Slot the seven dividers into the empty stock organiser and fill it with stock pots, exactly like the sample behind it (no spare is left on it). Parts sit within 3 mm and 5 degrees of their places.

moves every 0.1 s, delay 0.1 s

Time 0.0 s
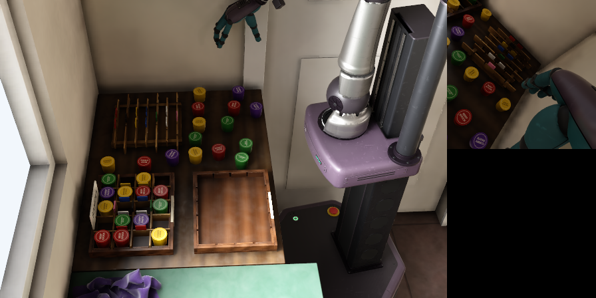C547 R518762608500600500403500478096t515488623i521606624m504606625r487607622l472604602e594681552

hold
R500498500
R500493500e500493500
R500485500e500485500
R501477500e500477500
R501471500e501474499
R501468500e501473499
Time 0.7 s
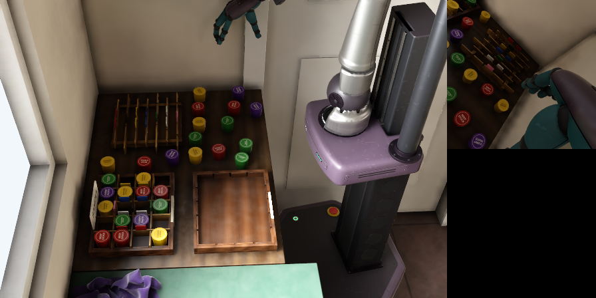C547 R518757608500600500403500478096t515488623i521606624m504606625r487607622l472604602e594675552

R500469500e501473499
R500472500e500473500
R500472500e500473500
R500472501e500473500
R501473501e500473500
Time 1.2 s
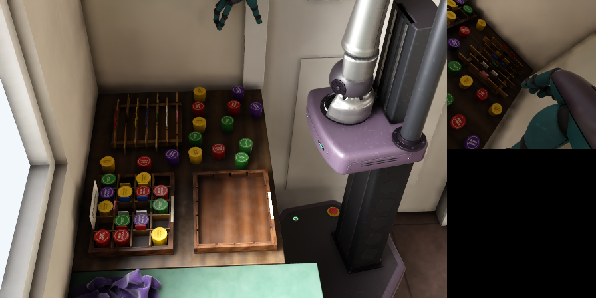C547 R518744608500600500402500478096t515488623i521606624m504606625r487607622l472604602e594663551

R501473500e500473500
R501474500e500473500
R500473500e500473500
R500474500e499473501
R500478500e498473502
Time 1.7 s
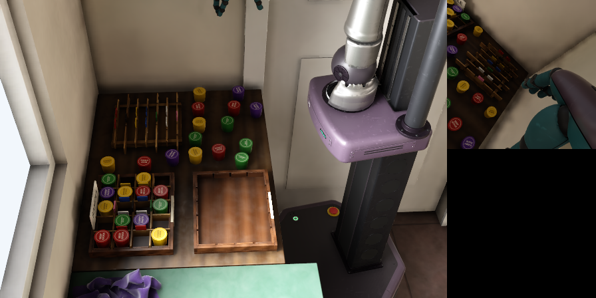C547 R518732608500600500403500478096t515488623i521606624m504606625r487607622l472604602e594652551

R500485500e498478502
hold
hold
hold
hold
